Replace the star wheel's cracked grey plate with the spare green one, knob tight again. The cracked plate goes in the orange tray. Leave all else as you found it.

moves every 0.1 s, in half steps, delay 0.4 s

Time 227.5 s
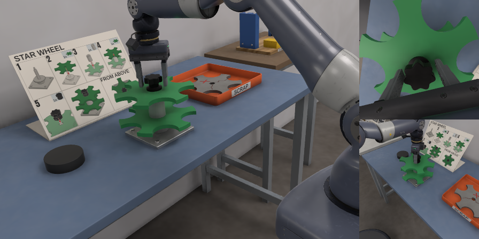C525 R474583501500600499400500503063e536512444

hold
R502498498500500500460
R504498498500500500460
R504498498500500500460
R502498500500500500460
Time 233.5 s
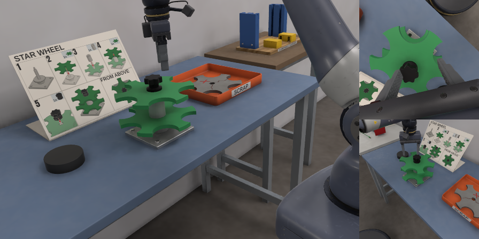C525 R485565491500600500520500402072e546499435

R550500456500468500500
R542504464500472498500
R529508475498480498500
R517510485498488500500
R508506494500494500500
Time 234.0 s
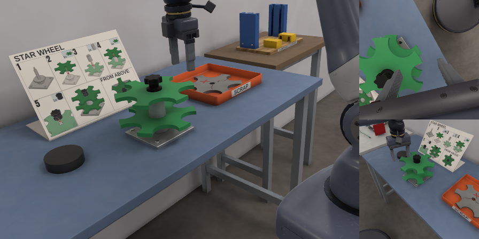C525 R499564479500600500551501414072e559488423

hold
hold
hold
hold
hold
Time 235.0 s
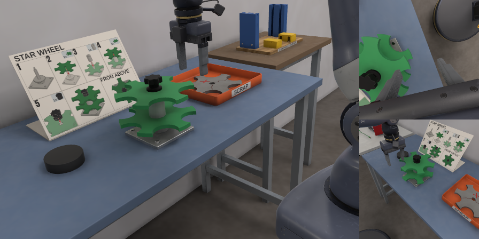C525 R504566474500600500563500422072e564485419

hold
hold
hold
hold
hold
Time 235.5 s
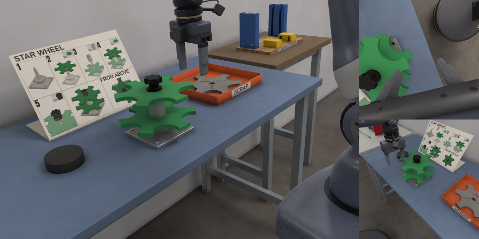C525 R504566474500600500563500422072e564485419

done
